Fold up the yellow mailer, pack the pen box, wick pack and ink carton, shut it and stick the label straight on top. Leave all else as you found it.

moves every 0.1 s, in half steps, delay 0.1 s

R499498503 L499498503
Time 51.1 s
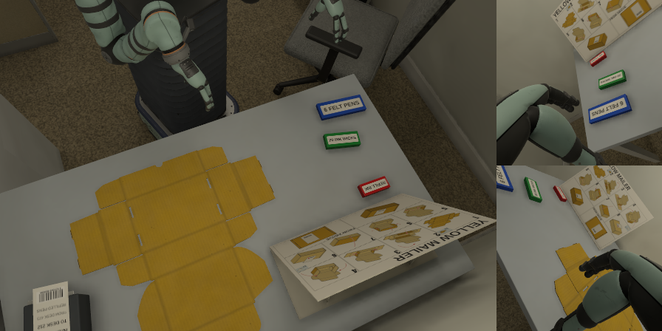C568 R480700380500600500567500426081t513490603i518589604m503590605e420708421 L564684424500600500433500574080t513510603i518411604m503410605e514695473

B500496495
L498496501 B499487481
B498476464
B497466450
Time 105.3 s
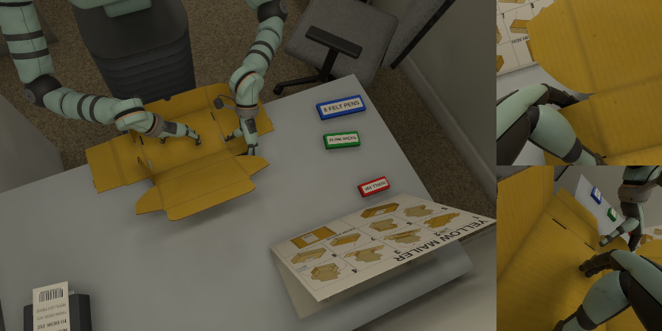C568 R465736363503600500600497505081t513489603i518589604m503590605e376710385 L508734354462589475438495579080t513511603i518411604m503410605e532702454

hold
hold
L503498501
Rt500502501
hold
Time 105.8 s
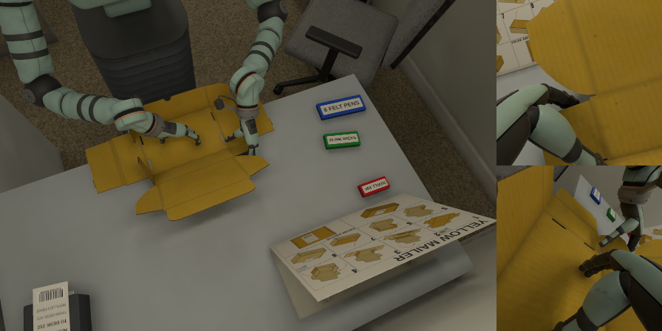C568 R465736363503600500600497505081t513489603i518589604m504590605e376711385 L508734354462589475438495579080t513511603i518411604m503410605e532702454

hold
hold
Rt501502500
hold
hold
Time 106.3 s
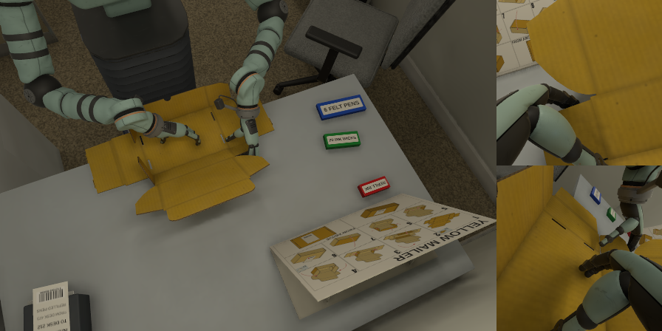C568 R465736363503600500600497505081t513489603i518589604m504590605e376711385 L508733354462589475438495579080t513511603i518411604m503410605e532702454

hold
Rt500503501
Rt500504501m501498503 L502500499
hold
Rt501505501
Rt501505501
Rt501504500m500498502
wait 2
Rm501497501
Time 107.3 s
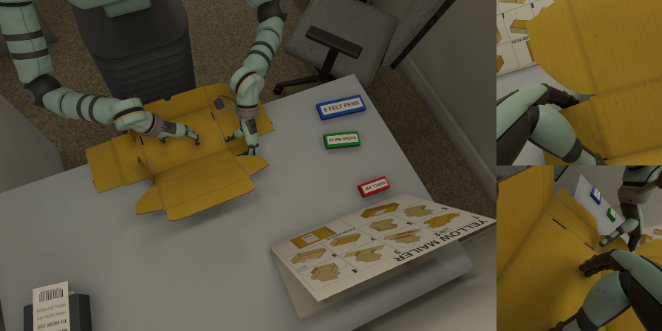C568 R465736363503600500600497505081t513492603i518589604m503590606e376710385 L508734354462589475438495579080t513511603i518411604m503410605e532702454

hold
Rt500503501
hold
hold
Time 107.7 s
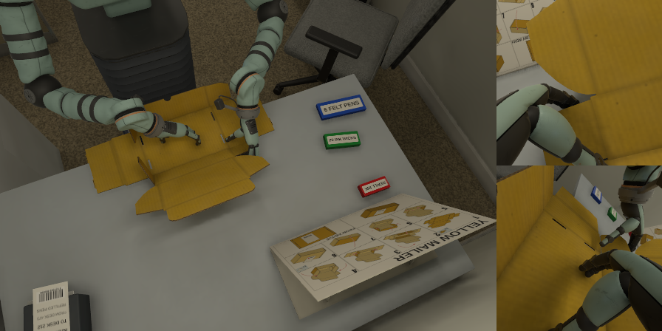C568 R465736363502600500600498505081t513491603i518589604m503590604e376710385 L508734354462589475438495579080t513511603i518411604m503410605e532702454

hold
hold
Rm501497503
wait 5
L490498512500498500500
L479498524501494497500
L482492527502492495500
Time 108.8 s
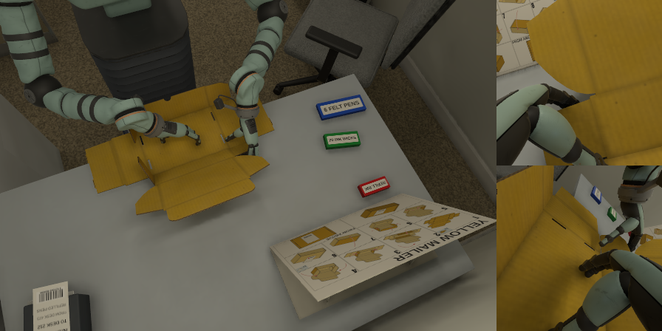C568 R465736363502600500600498505081t513491603i518589604m503590605e376710385 L506734355462589475437496578080t513511603i518411604m503410605e531703456

L489486526502492495500
Rm501497503 L490488525501492493500
L493490526501492493500
L492494529504492494500
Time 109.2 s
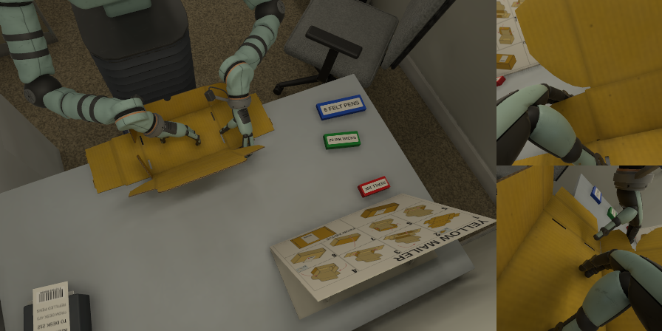C568 R465736363502600500600498505081t513491603i518589604m503590605e376710385 L504731361469591473433499574080t513511603i518410604m503410605e529705459

L491496527504492495500i499502501
L494502519503494496500
L498508510501496497500i499502501
L498514501
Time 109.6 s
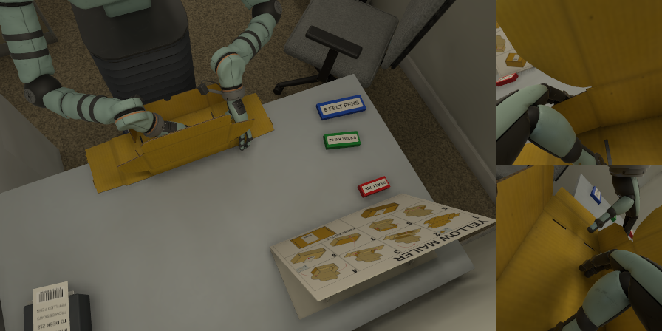C568 R465736363503600500600497505081t513492603i518589604m503590605e376710385 L502730366474593473429500570080t513511603i518410604m503410605e528707460

L499518494
L500516491499496498500
L502510490496490493500
L502504490494482488500
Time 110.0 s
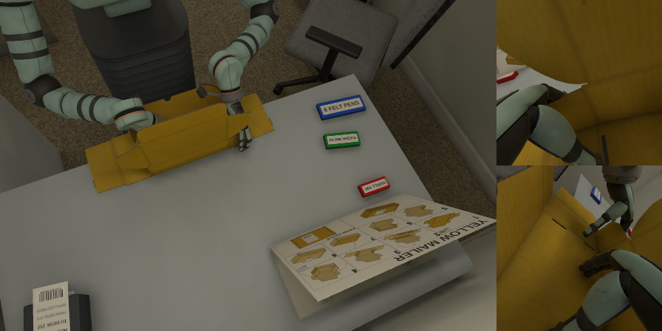C568 R465736363503600500600497505081t513492603i518589604m503590605e376710385 L502733365476593472427502568080t513511603i518411604m503410605e525709460

L502500490491478482500
L502500490490476480500
L503502492491476482500
L502508495491486487500
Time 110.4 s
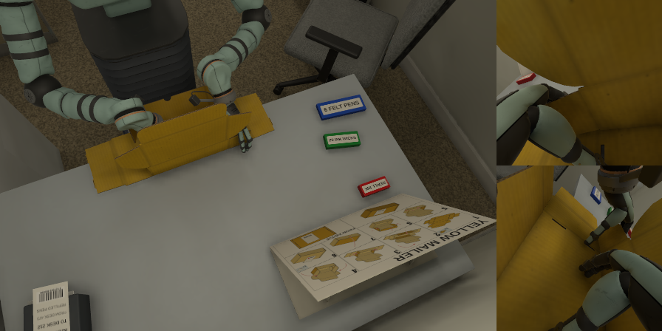C568 R465736363503600500600497505081t513492603i518589604m503590605e376710385 L503734362493593463418516555080t513511603i518411604m503410605e517713457

L500514500493496490500
L501514502m500501500
hold
hold
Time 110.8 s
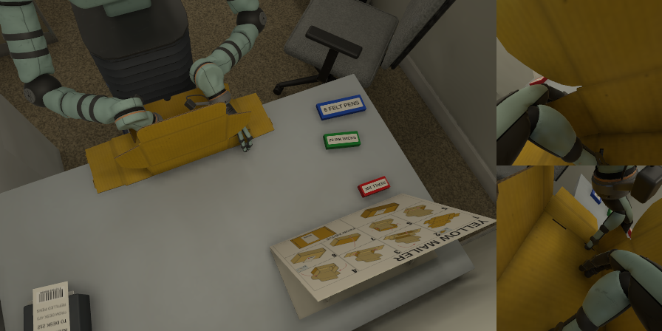C568 R465736363503600500600497505081t512492603i518589604m503590605e376710385 L503734362499592460417521551080t514510603i518411604m503410605e517714457

hold
L499514498t498500500
Rm502496502
Li500499500
Lt497501500
hold
Rm503496502
hold
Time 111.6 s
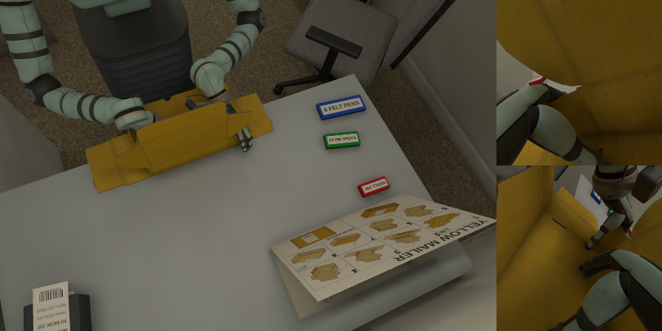C568 R465736363502600500600498505081t513492603i518589604m503590605e376710385 L503734362499592460417521551080t514510603i518411604m503411605e517714457

Lt497501499
Rt501503501
Lt496501499
Rm503495503 Lt495501500
hold
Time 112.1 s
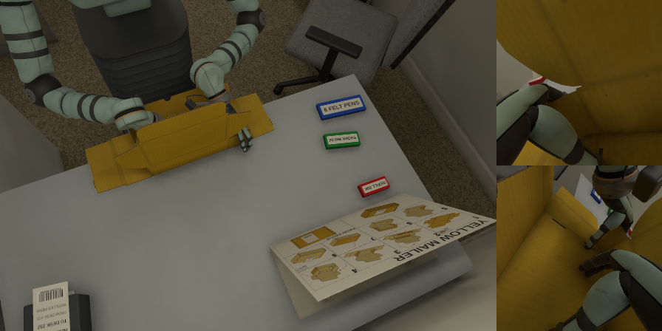C568 R465736363502600500600498505081t513492603i518589604m503590605e376710385 L503734362498592460417521551080t514511603i518411604m503411605e517714457

Li501499500
Rt501503500
hold
Rt501502500
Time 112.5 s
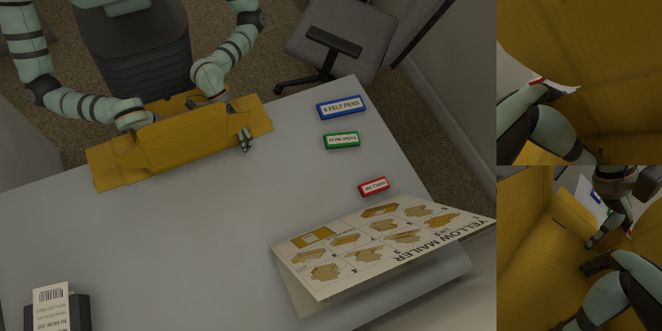C568 R465736363502600500600498505081t513492603i518589604m504590605e376710385 L503734362498592460417521551080t513510603i518410604m503411605e516714457

Rt501502500
Li499500500
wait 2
Li500501500
Rm502494503 Lm500499500
Li500501500
hold
